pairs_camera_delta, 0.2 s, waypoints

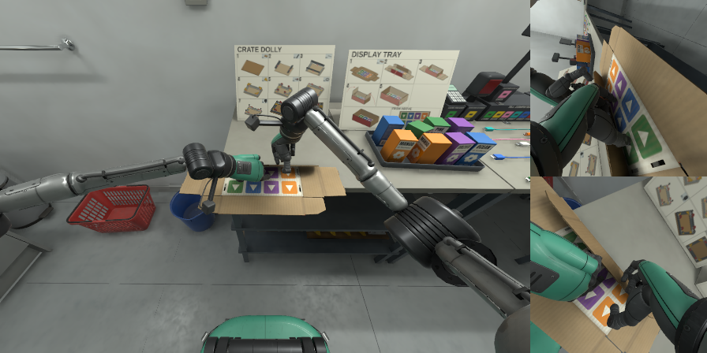R 50 -23 553, 8 88 47, -23 -45 86, 31, tips 16 14 108, 16 77 108, 6 43 74, -10 40 66, -22 39 60. L -39 2 575, 2 9 100, -100 -2 2, 52, tips 9 -3 125, 11 -96 126, 6 -44 66, -10 -41 59, -21 -41 53. Base. Head 0 38. Camera 437, 0 -68 -74

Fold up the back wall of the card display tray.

R: position x=+1 y=-26 z=+18 rotation rx=-0.4 ry=-0.2 rz=-0.2 grip=-1 thumb thumb_x=+0 thumb_y=+0 thumb_z=+0 index index_x=+0 index_y=-3 index_z=+0 middle middle_x=+0 middle_y=+0 middle_z=+1 ring ring_x=+0 ring_y=+0 ring_z=+0 little little_x=+0 little_y=+0 little_z=+0 | L: position x=-3 y=+8 z=+9 rotation rx=-1.8 ry=-1.2 rz=+0.2 thumb thumb_x=+6 thumb_y=+1 thumb_z=+0 index index_x=+4 index_y=+4 index_z=+1 middle middle_x=+0 middle_y=+0 middle_z=+4 ring ring_x=+0 ring_y=+0 ring_z=+2 little little_x=+0 little_y=+1 little_z=+2 | base forward=+0 left=+0 turn_left=+0.0 | head pan=+0.6 tilt=+0.0
